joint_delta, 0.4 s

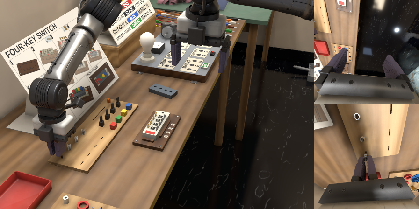R joints 33 29 -34 51 42 -73 4, 549 -397 852, 0 0 -100, 0 100 0, 8. L joints 70 11 -80 94 71 -97 80, 477 -39 1141, 0 0 -100, 0 100 0, 94. Torso joints 551. Base. Camera 1263 150 1528, -80 -29 -53, -35 94 0

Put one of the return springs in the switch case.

R435543511676498431585492 L500500500501500500500500 B500500500
